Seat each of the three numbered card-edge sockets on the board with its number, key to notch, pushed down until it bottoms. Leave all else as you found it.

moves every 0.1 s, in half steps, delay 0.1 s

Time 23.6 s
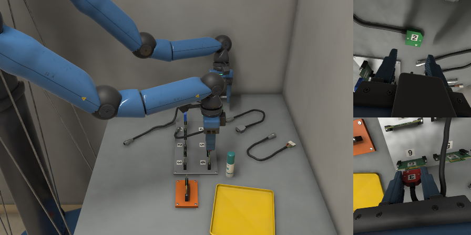C534 R522692490501600501502499600035e445633465 L538703571497594466600500492058e464637568

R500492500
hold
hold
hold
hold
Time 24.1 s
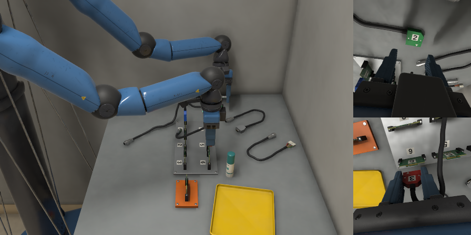C534 R522689490500600500502500600035e445633465 L538704571497594466600500492058e464637568

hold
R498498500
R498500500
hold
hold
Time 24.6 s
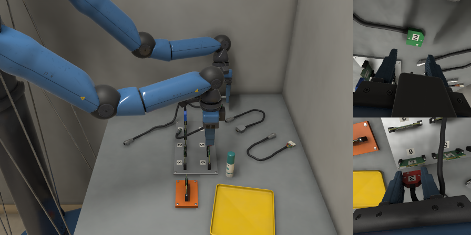C534 R521689489500600500502500600035e445633465 L538703571497594466600500492058e463637568

hold
R496498501500486500500
R492498501500468502500
R488498500500452502500
R486498500500440502500
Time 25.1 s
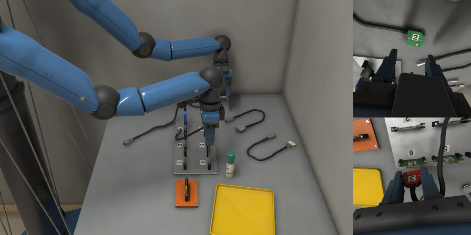C534 R520689490500600500486500599035e444634465 L538703571497594466600500492058e463637568

R486500502500434502500
R486500502502434502500
R484500499502434500500
R484498499502432500500
R484500501500432502500
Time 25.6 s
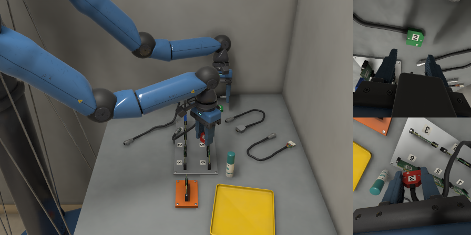C534 R516689490499600500430499571035e441637464 L538703571497594466600500492058e463637568

R486500502500434502500
R486500500502434502500
R486498500502432502500
R486498500502432502500
R484500499502434502500
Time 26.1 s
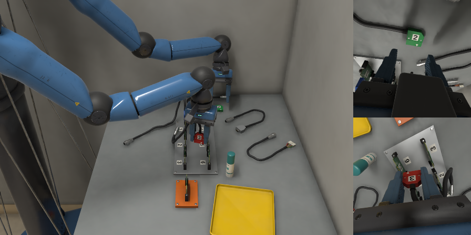C534 R512689490497600500401497514035e439638464 L538703571497594466600500492058e463637568

R484500499504434501500
R484500501504432501500
R486498500502432502500
R486500500502434502500
R486500500504434503500
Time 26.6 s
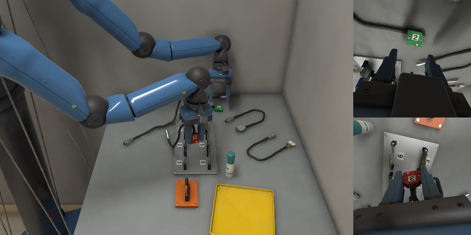C534 R508689490495600500412496452035e436641464 L538703571497594466600500492058e463637568

R484498501504434503500
R484498501504434501500
R486500500504432501500
R486500500504432503500
R486502500504436503500
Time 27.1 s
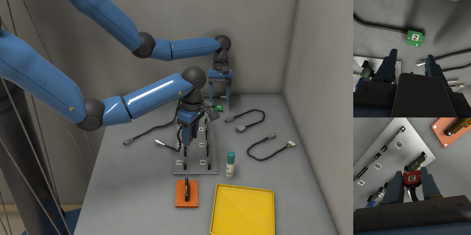C534 R504689490494600500459497409035e433642463 L538703571497594466600500492058e463637568

R488508500504446503500
R490514500502460500500
R494516501502474500500
R496512499502486500500
R498506500
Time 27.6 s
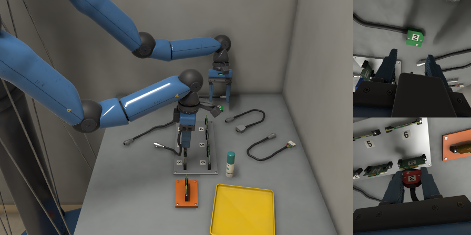C534 R502692490492600500498499400035e432644463 L538703571497594466600500492058e463637568

R500502500
hold
hold
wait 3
R502500500
hold
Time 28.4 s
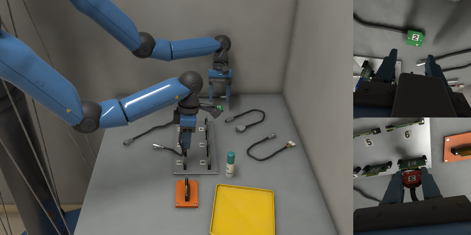C534 R502692490493600500499500400035e432644463 L538703571497594466600500492058e463637568

hold
hold
R498502500
R498506500
R496510499
R496512497498498500500
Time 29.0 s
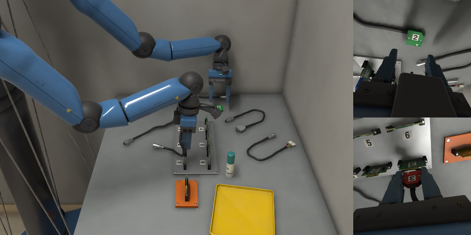C534 R502693490493600500499500400035e432644463 L538703571497594466600500492058e463637568

R498514498
R500512500
R500512500
R500512500
R498516500
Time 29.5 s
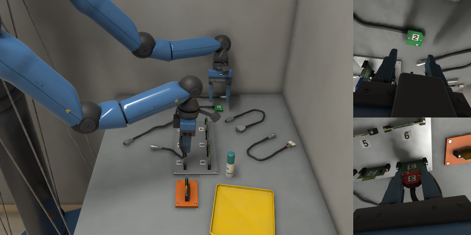C534 R502697490493600499500499400035e431644463 L538703571497594466600500492058e463637568

R498522500
R498524500
R498526498
hold
R498520498500500500500
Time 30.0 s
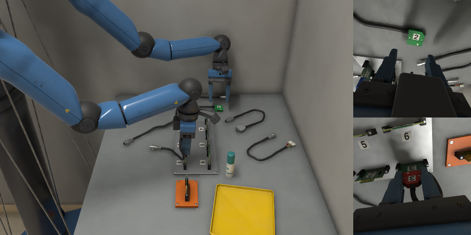C534 R502699490493600499500499400035e431644463 L537703571497594466600500492058e463637568

hold
hold
R498518500
R498514500
R498508500500500502500
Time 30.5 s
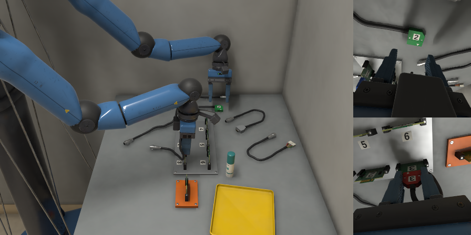C534 R502699490493600500500500400035e431644463 L537703571497594466600500492058e463637568

R498502500
R498498500
R498496500
hold
hold
R498496500500500502516
